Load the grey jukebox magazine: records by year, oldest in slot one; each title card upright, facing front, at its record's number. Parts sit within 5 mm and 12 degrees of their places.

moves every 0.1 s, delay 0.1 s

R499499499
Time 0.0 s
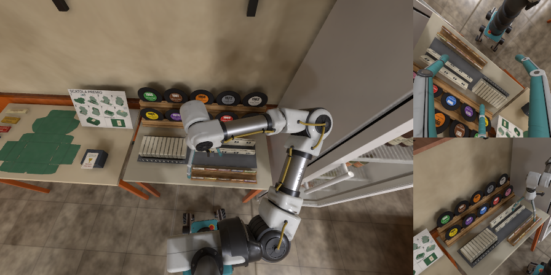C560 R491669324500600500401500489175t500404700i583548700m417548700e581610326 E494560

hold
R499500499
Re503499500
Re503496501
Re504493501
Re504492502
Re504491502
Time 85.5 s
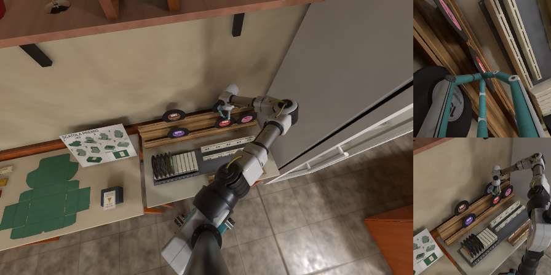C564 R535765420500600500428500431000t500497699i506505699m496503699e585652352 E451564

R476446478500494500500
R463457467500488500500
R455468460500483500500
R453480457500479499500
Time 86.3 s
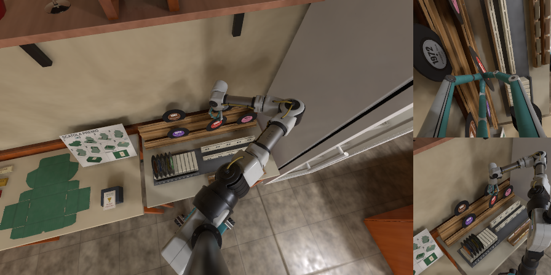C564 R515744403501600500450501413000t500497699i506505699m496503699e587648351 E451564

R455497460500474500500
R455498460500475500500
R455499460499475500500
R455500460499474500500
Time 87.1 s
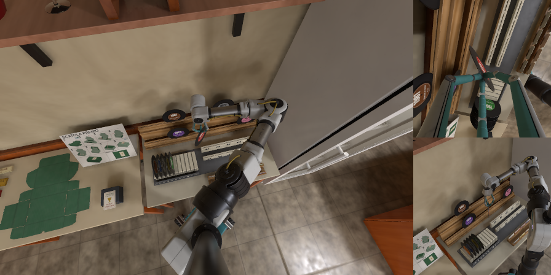C564 R487744379502600500503500400000t500497699i506505699m496503699e575659360 E451564

R455502460500474500500e464521517
R455503459500474500500e460523516
R456504460499474499500e459525515
R456504460499474499500e455524514
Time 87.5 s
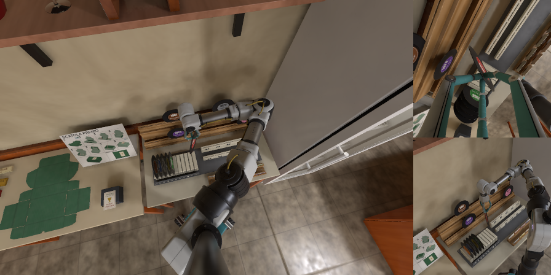C564 R474745367502600500530500405000t500497699i506505699m496503699e563666366 E451564

R455505459499475500500e452523512
R452507457500476500500
R450510455500477500500
R452513456500482500500
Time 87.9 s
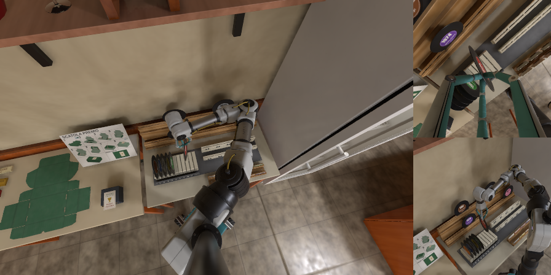C564 R460747355503600500555499416000t500497699i506505699m496503699e548674370 E451564

R456516460500487500500
R468517470500492500500
R479517480
R490514489
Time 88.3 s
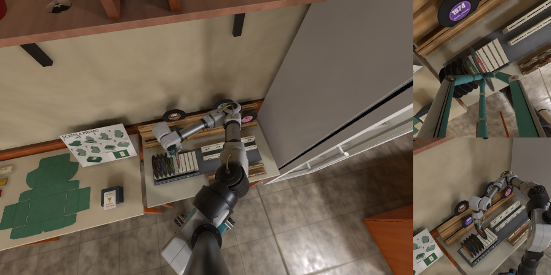C564 R447752343503600501568498427000t500497699i506505699m496503699e531683371 E451564

R496511494
R499508497
R500505498
R500503499
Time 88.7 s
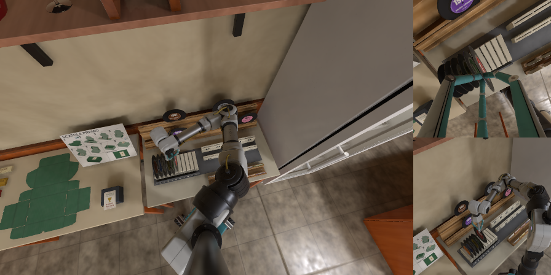C564 R444756341503600501569498428000t500497699i506505699m496503699e528686371 E451564

R500502498
hold
R500500498
hold
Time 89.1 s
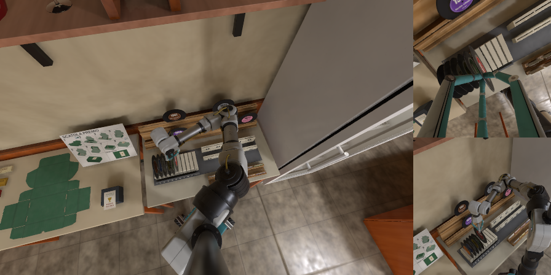C564 R444757341503600501569498428000t500497699i506505699m496503699e528686371 E451564

hold
R498501499500499501500
R497503498
R497505498500498501500
R498504498
